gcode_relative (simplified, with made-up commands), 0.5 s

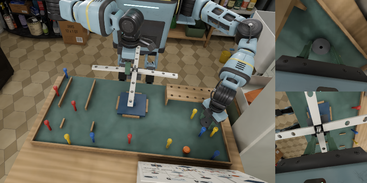R 470 -25 1102, 0 -3 -100, 100 2 0, 34. L 537 376 866, 0 0 -100, 87 49 -1, 54. Base. Camera 1061 30 1630, -66 -1 -75, -8 99 7

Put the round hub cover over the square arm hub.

T1 G91 G1 X15.7 Y-51.7 Z23.3 A0.7 B0.1 C-16.7 S33.8
T2 G91 G1 X-5.7 Y-31.0 Z94.9 A0.0 B0.0 C0.0 S45.3
